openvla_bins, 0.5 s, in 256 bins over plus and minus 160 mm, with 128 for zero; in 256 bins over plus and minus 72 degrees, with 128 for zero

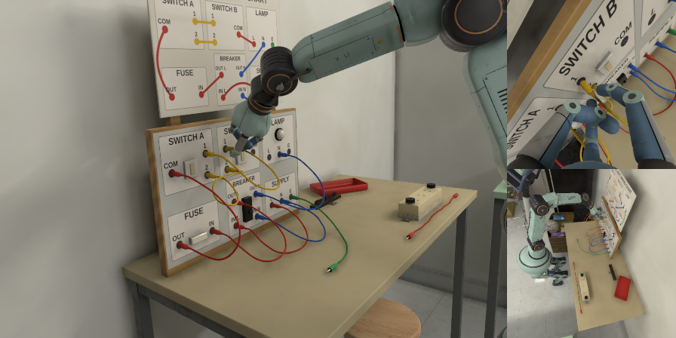R -44 -55 977, -37 56 74, 69 70 -18, 26, tips 0 28 102, 15 9 146, -15 8 146. Base. Camera 425, -6 -98 -21

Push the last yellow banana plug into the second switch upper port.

128 130 129 128 128 128 26 128 128 128 120 123 125 137 123 125 128 128 128
